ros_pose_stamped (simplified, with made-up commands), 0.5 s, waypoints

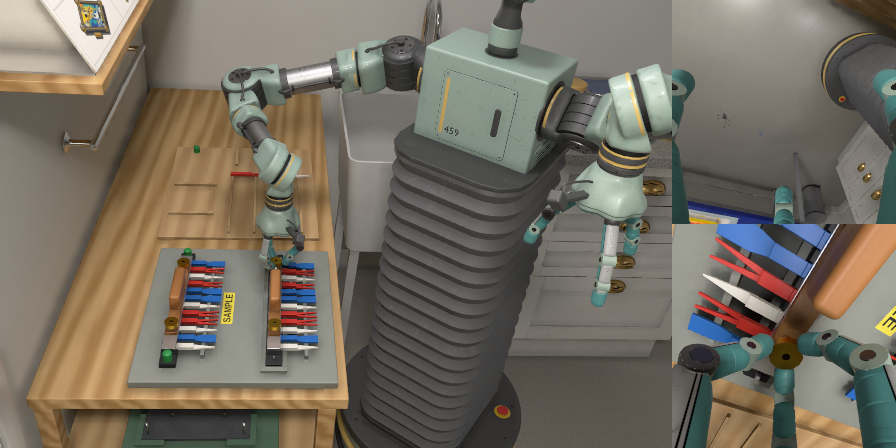R 417 -267 876, 0 -1 -100, 62 -78 1, 22, tips 0 -18 146, 18 10 146, -16 10 147. L 511 367 1260, 0 0 -100, 0 -100 0, 142, tips 0 82 147, 71 -41 147, -71 -41 147. Base. Camera 1352 494 1818, -69 -45 -57, -59 81 7
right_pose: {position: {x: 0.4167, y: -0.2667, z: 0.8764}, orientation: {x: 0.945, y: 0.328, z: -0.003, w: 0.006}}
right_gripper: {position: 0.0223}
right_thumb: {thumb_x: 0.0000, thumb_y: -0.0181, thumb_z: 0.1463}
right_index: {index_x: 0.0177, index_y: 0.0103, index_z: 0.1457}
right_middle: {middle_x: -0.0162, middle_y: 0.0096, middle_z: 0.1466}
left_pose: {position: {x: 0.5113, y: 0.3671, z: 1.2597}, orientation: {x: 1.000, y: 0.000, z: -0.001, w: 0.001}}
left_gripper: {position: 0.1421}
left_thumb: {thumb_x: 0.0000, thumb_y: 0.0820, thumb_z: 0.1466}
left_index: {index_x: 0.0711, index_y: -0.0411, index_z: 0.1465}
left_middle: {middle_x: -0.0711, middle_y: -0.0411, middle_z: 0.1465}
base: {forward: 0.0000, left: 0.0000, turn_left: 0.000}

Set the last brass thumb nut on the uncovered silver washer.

right_pose: {position: {x: 0.4166, y: -0.2665, z: 0.8713}, orientation: {x: 0.946, y: 0.324, z: -0.004, w: 0.006}}
right_gripper: {position: 0.0073}
right_thumb: {thumb_x: 0.0000, thumb_y: -0.0137, thumb_z: 0.1444}
right_index: {index_x: 0.0126, index_y: 0.0074, index_z: 0.1440}
right_middle: {middle_x: -0.0101, middle_y: 0.0055, middle_z: 0.1438}
left_pose: {position: {x: 0.5115, y: 0.3669, z: 1.2596}, orientation: {x: 1.000, y: 0.000, z: -0.001, w: 0.001}}
base: {forward: 0.0001, left: 0.0000, turn_left: 0.000}
